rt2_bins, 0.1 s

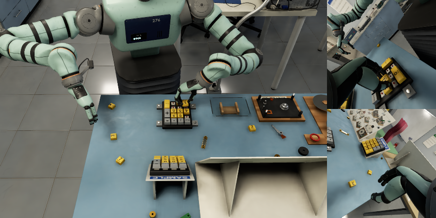R 494 -269 929, 3 2 -100, 95 30 4, 32, tips 13 17 105, 18 62 105, 3 62 106. L 438 78 860, 0 -5 -100, 18 98 -5, 16, tips 13 -26 104, 17 -55 105, 3 -54 105. Base. Camera 1119 -174 1575, -67 16 -72, 24 97 0

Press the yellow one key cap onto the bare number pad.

0 128 128 128 128 128 128 153 128 128 128 128 128 128 128 128 128 128 129 126 129 128 126 250 128 128 128 128 128 128 128 128 128 128 128 128
